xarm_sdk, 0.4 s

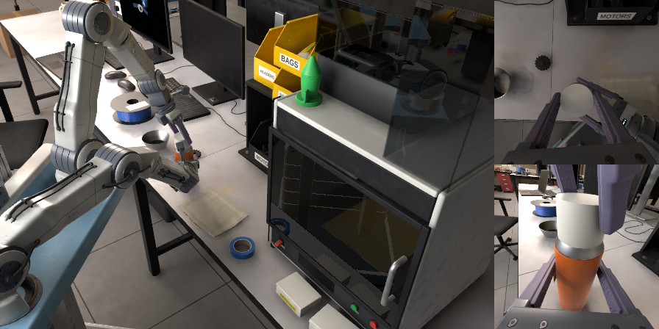R 441 540 863, -28 90 -34, 95 30 0, 63. L 445 532 956, 22 28 -94, 78 -63 0, 55. Camera 838 -668 1733, -12 80 -58, 99 14 0
right.set_servo_cartesian([440.7, 540.1, 862.8, 179.7, -70.3, 107.7])
right.set_gripper_position(664)
left.set_servo_cartesian([445.1, 532.3, 955.7, -179.9, -20.7, 50.9])
left.set_gripper_position(580)

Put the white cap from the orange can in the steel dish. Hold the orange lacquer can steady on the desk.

right.set_servo_cartesian([441.1, 540.1, 862.1, 180.1, -70.2, 107.2])
right.set_gripper_position(559)
left.set_servo_cartesian([445.3, 531.8, 994.5, -180.0, -20.6, 50.9])
left.set_gripper_position(476)
